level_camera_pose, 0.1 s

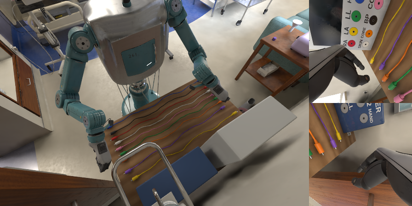R -257 673 79, -40 83 -39, 61 -8 -79, 10, tips 15 27 124, 16 61 125, 6 43 74. L 351 671 424, 50 81 31, -55 2 84, 11, tips 16 -26 124, 16 -59 124, 6 -44 74. Base. Camera 1582, -3 86 51, 100 3 0
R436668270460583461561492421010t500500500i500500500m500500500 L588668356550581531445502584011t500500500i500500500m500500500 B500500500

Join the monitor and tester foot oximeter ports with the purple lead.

R445668268453577458561495421000t501508498i501496498m500500499 L589667354557574535445502584010t500496500i499498500
